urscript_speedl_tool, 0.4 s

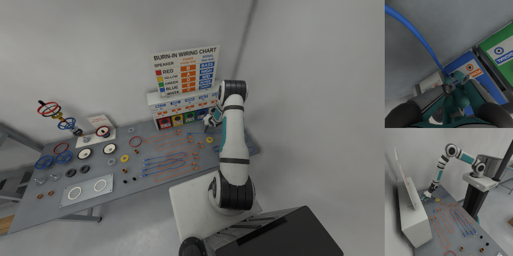R 119 875 756, -22 72 66, -20 -69 69, 32, tips 0 34 66, -12 14 89, 13 13 145, -13 15 145, 17 5 82. Base. Camera 919, 0 80 61, 100 0 0

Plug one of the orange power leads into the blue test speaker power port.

speedl(in_tool([0.000, 0.000, 0.000, 0.00, 0.00, 0.00]), a=5)
rq_move(186)
set_thumb([0.000, 0.000, 0.000])
set_index([0.000, 0.000, 0.000])
set_middle([0.009, 0.021, 0.000])
set_ring([-0.012, 0.017, -0.001])
set_little([0.000, 0.000, 0.000])
set_base([0.000, 0.000, 0.000])
